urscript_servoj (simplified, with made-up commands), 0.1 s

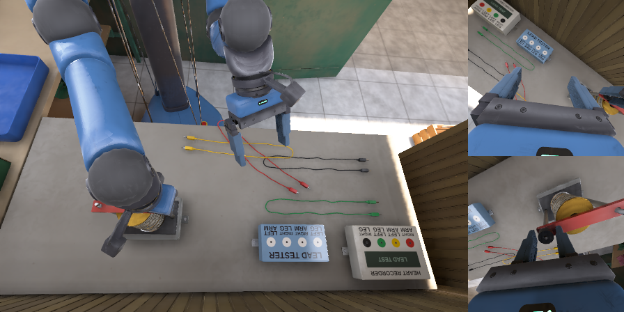R joints -11 60 40 0 -100 -143, 720 -96 263, 0 0 -100, -45 -89 0, 39. L joints -12 35 101 -13 -102 -164, 685 140 369, 58 10 -81, 18 -98 1, 94. Torso joints 777. Camera 835 -9 780, -33 20 -92, 29 95 10
right: servoj([-0.1843, 1.0404, 0.7015, 0.0012, -1.7429, -2.4909])
right: rq_move(150)
left: servoj([-0.2041, 0.6125, 1.7664, -0.2236, -1.7768, -2.8662])
left: rq_move(1)
set_torso([0.777])

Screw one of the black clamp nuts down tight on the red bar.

right: servoj([-0.1841, 1.0415, 0.7003, 0.0013, -1.7430, -2.5317])
right: rq_move(245)
